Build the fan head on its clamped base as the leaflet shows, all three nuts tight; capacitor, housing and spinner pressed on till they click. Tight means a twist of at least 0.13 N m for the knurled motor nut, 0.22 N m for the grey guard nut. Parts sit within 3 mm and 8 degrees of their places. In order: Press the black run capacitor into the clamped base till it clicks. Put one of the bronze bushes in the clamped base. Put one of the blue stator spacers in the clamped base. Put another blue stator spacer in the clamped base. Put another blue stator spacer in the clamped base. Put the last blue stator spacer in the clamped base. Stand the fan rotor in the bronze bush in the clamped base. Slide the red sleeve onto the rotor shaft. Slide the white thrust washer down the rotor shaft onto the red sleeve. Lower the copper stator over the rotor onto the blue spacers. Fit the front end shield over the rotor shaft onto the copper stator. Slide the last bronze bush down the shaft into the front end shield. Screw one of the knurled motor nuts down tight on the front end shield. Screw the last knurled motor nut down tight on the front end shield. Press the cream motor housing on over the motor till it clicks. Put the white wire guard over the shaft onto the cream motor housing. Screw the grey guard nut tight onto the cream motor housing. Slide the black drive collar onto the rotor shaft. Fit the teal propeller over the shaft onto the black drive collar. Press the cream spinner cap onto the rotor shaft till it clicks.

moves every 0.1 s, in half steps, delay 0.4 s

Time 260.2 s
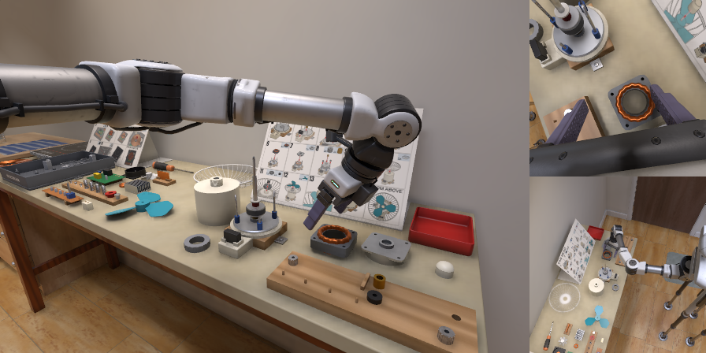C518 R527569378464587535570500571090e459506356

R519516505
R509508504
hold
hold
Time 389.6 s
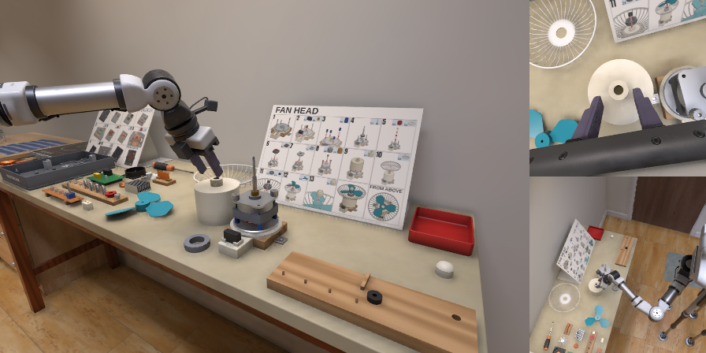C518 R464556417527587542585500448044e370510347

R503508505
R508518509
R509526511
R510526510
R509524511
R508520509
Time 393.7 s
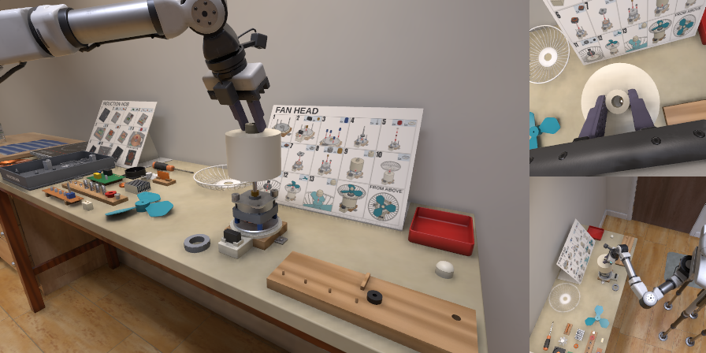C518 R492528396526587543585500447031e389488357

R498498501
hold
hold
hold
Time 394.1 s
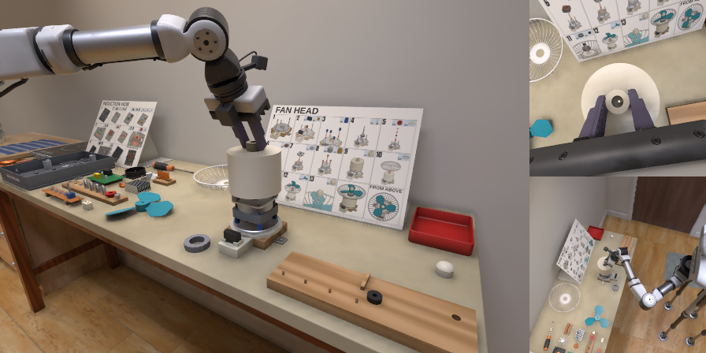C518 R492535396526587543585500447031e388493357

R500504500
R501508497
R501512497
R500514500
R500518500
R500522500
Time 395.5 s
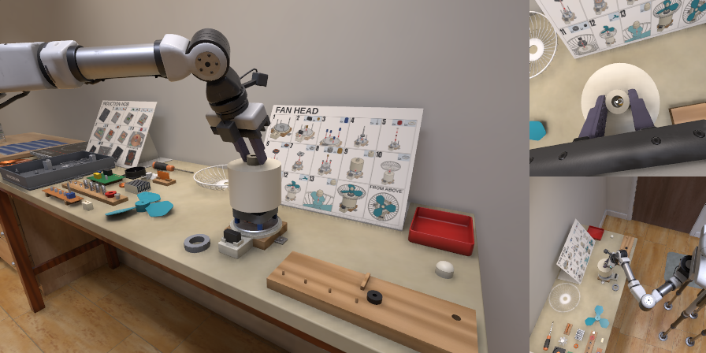C518 R492543396526587543585500448031e388496357

R500544500
R500546500
R500540500
R500528500
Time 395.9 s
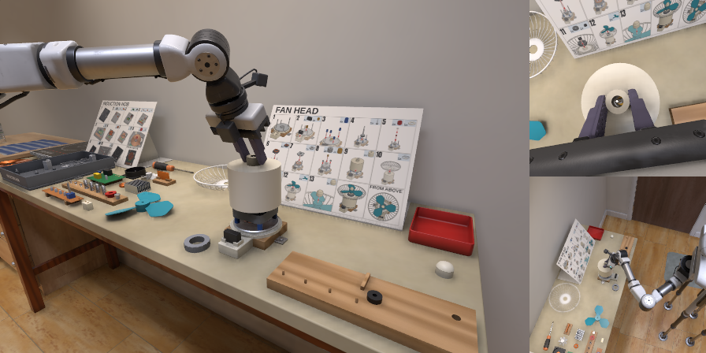C518 R492544395526587543585500448031e388497357

R499524498
R499522498
R502522499
R502530499
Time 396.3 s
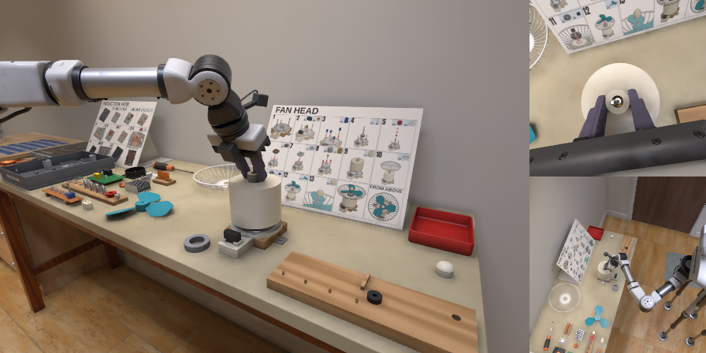C518 R492553396526587543585500448031e388502357

hold
hold
R501530497
hold
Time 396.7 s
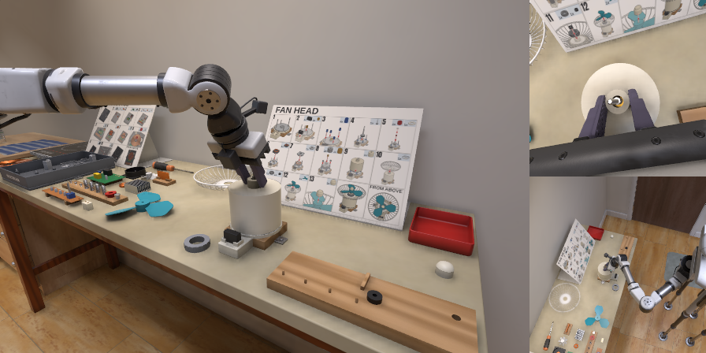C518 R492556396527586544585500448031e388503357

hold
R501510497
R501496497
R501492497
hold
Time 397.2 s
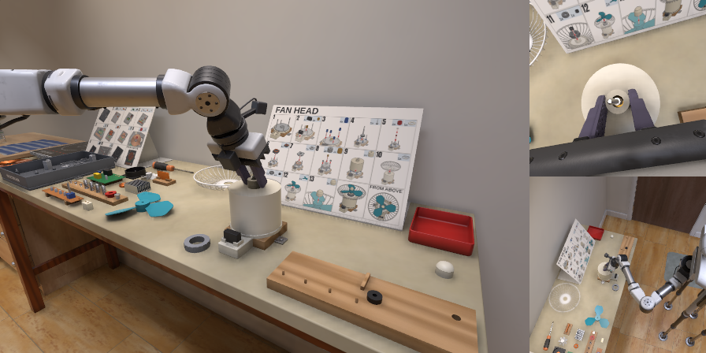C518 R492556396527585545585500448031e387504357

hold
R502496499
R502500499500500500515
hold
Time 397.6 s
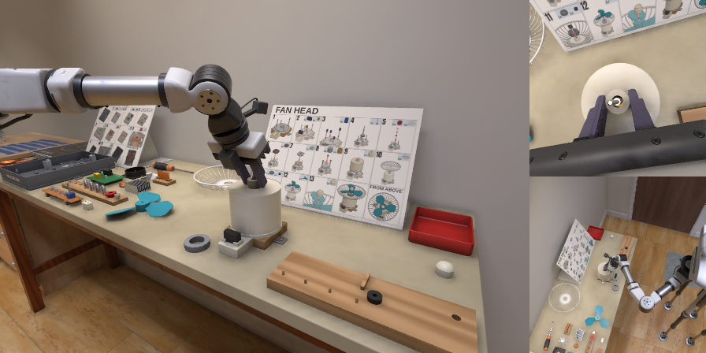C518 R492556396526586543585500448031e387503357

hold
hold
hold
hold
R499498498
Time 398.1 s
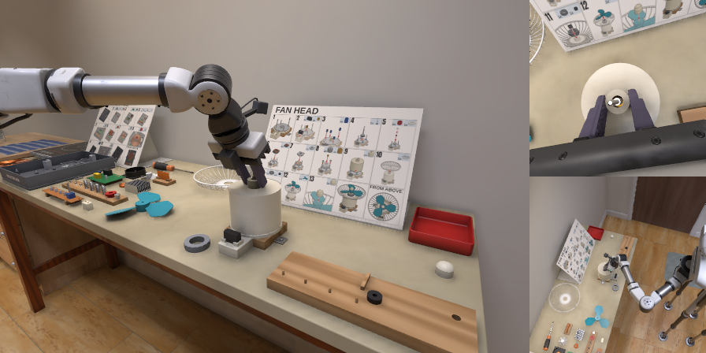C518 R492556396526587543585500448031e388503357

R498484497
R492470491
R475466473
R459472459498498501497
R455484477495490498500
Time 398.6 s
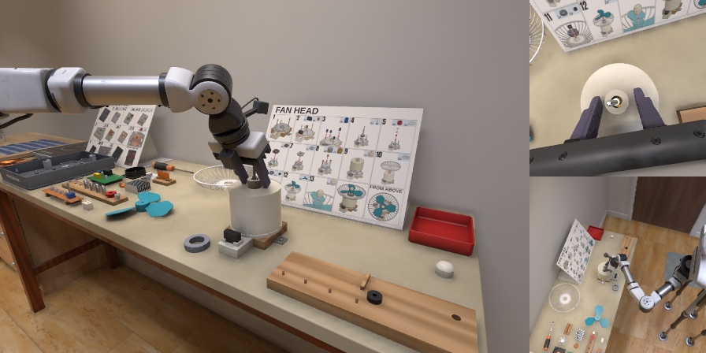C518 R492556396526587543585500448046e388503357

R457496506490480499500
R462506526486470499500
R467510535485466497497
R465512540486466496500
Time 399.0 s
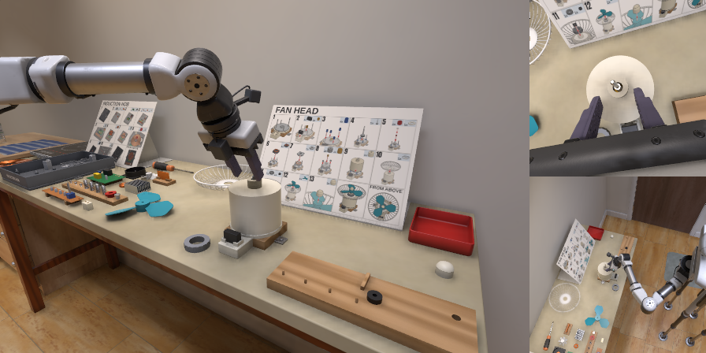C518 R487549390526587543585500448046e383500355

R464512546485466494497
R464514550487464493500
R463514553487464493500
R464514550487466493500
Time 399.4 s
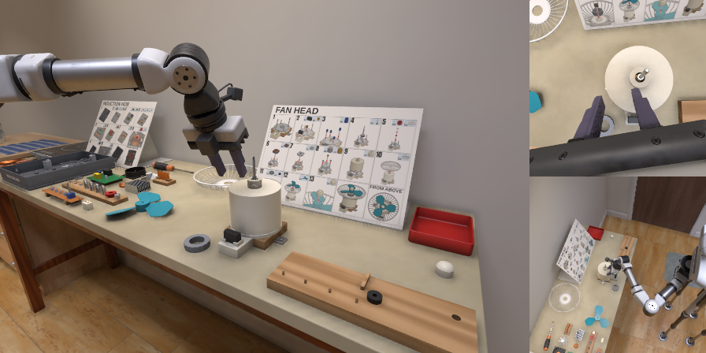C518 R479550394519590539594495466040e379500353

R464514550488466491496
R464514550490466490500
R465514552490466490500
R465512552491466489500
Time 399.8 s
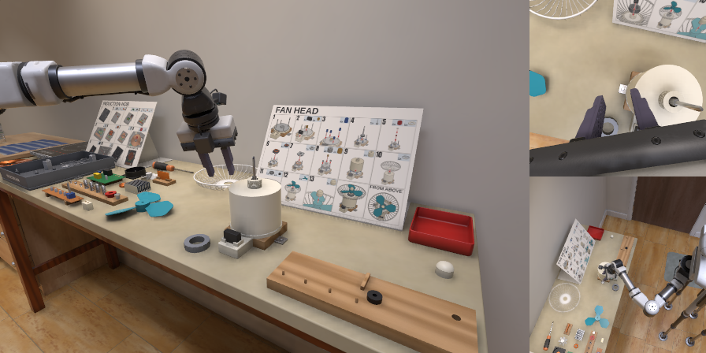C518 R471552404514593534599488492037e379503353

R467514551491464489495
R467514551493464488500
R468512553493466488500
R465512552495466487500
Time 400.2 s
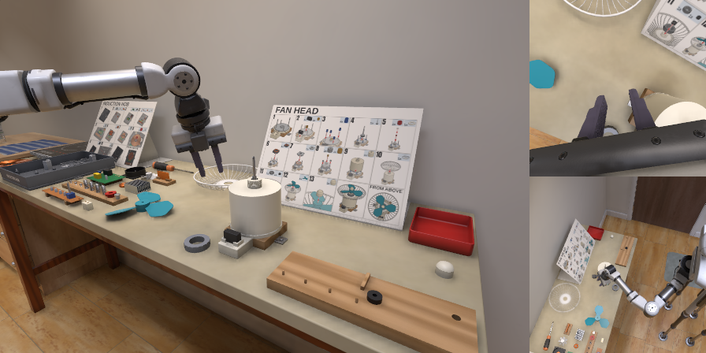C518 R464555415513595529597481518033e379506353

R465514552495466487496
R465514552497466486500
R469512552498466485497
R474516551498464485500
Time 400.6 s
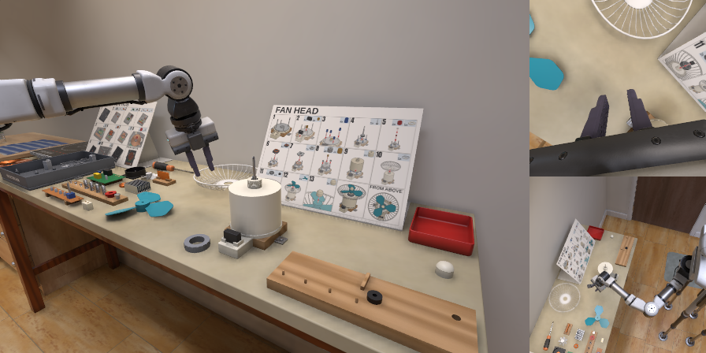C518 R457558426514595527586475544028e379509353

R480520550499466487500
R486526549500472488500
R491534549501478490500
R498542549502486495500
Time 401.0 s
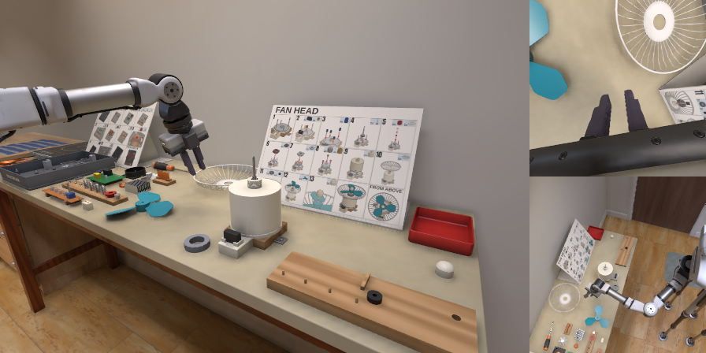C518 R449561437517594528569468564021e380513353

R506546547
R511542535
R511532524
R507516512
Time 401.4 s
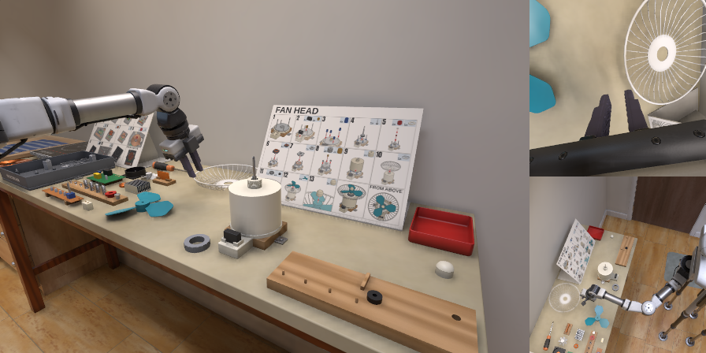C518 R446566448520593531551463578021e385516355

hold
hold
hold
R505510504
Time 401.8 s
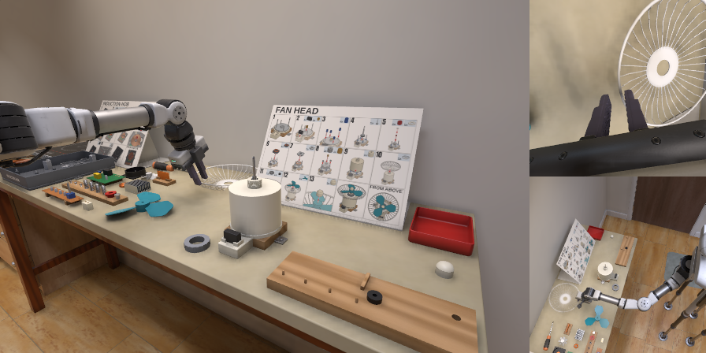C518 R448575456520593532549463579021e394519358

R507520508
R508526509
R505524509
R505514504
hold
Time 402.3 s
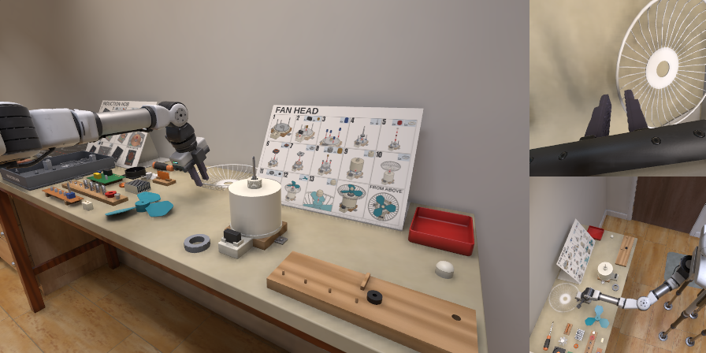C518 R448576457520593532549462579021e395520358

hold
R500498500500500500479
hold
hold
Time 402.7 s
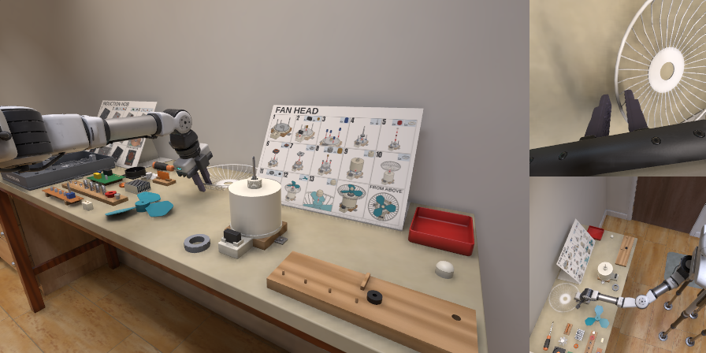C518 R450581458520593532549463579021e399521359

hold
hold
hold
hold
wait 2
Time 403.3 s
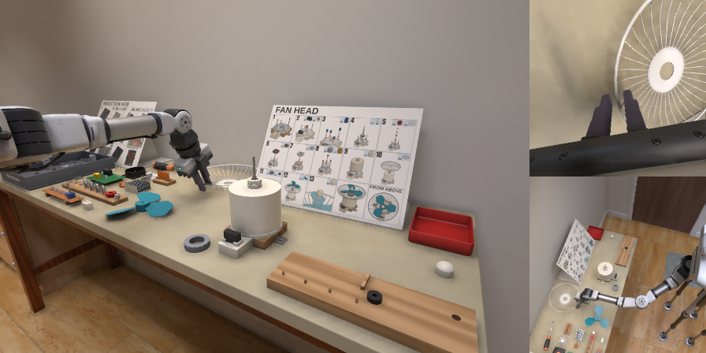C518 R450581458520593532549462579011e399521359

hold
R501484502
R501462502
R500434500
R498414501
R498396501
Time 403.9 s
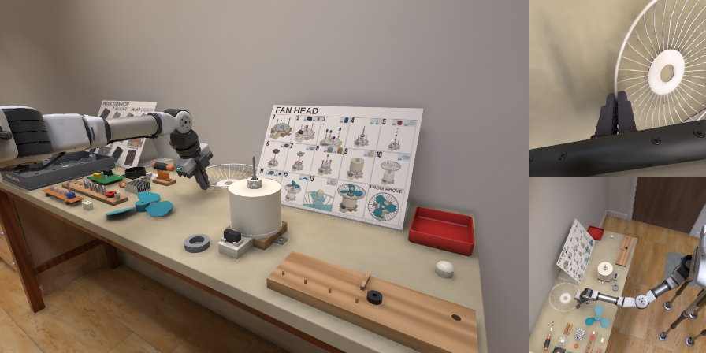C518 R450581458519593532549463579004e399521359

R500390500
R503386501
R502386499
R502390487
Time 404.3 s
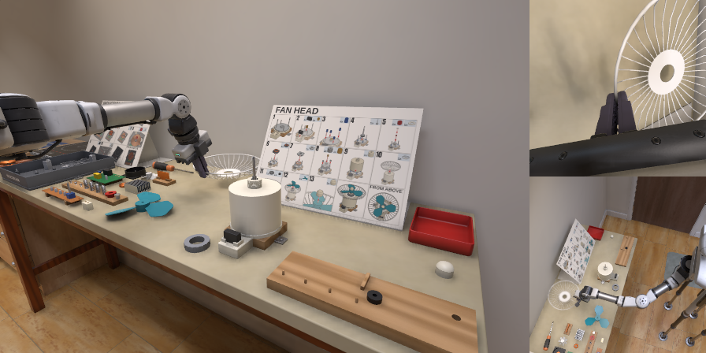C518 R449568458519593532549463579004e397515359

R503398469
R505420440502506499500
R508448413499510498500e436496476
R510476396499512498500
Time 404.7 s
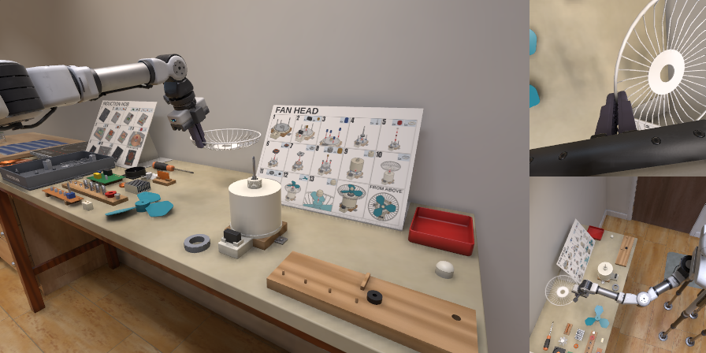C518 R450544458519593532549463579004e397503360

R512492390499512498500
R512496386499512498500
R512498386499514498500
R513498385499514498500
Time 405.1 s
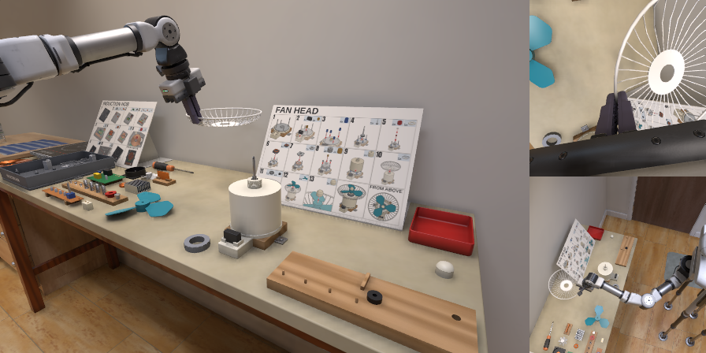C518 R451527446521593532552462577004e388497357

R512498386497512499500
R512498386497512499500
R512498386499512498500
R513498385499512498500
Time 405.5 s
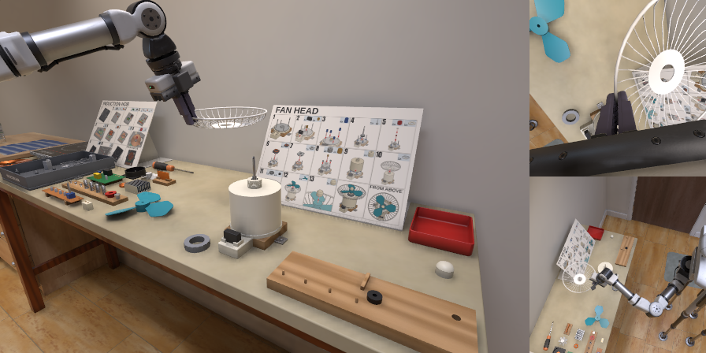C518 R453526422523592530558462572004e374499350

R513498385499512498500
R514498386499512498500e480508481
R516500394500512500500e484510488
R529510424500512500500
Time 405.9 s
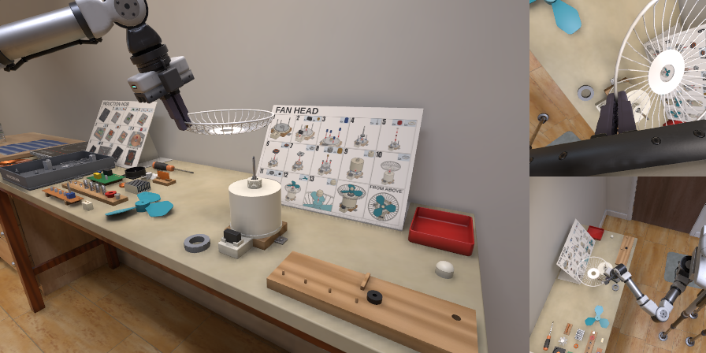C518 R455525398526593527564462566004e365500343

R542522460497510499500
R547528506497506499500
R541526537
R531520542
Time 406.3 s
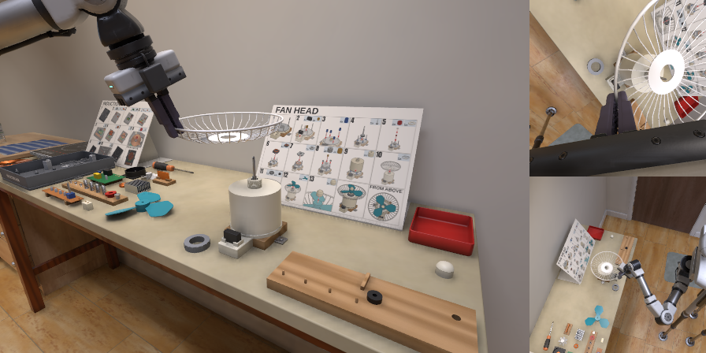C518 R458525375528593526570462561004e360501339

R521514534
R513506518
hold
R500500500
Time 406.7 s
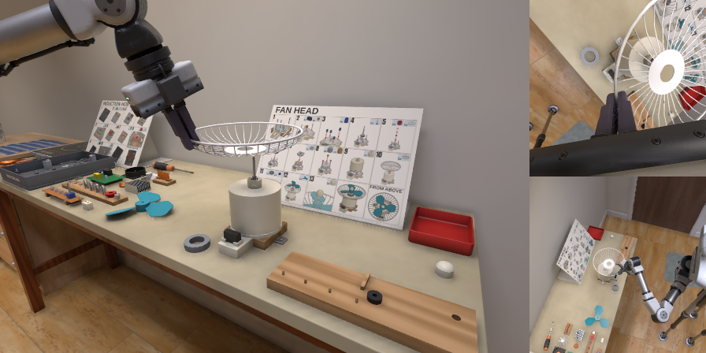C518 R467530373528593523573464558004e366503344

hold
R500502500
R498512501
R498526501498500501500
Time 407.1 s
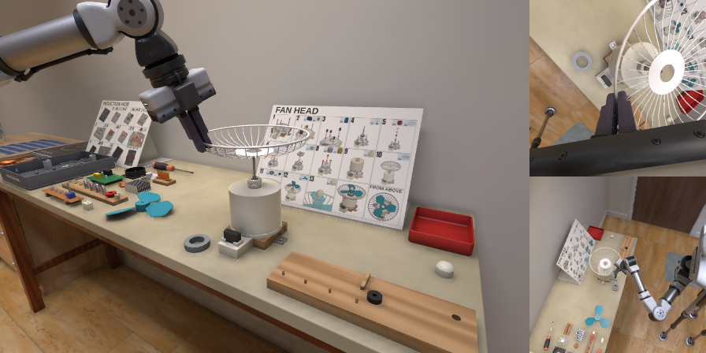C518 R470532378529593523573463558004e369503346

R498540501
R500548500
R500544500
R500534500
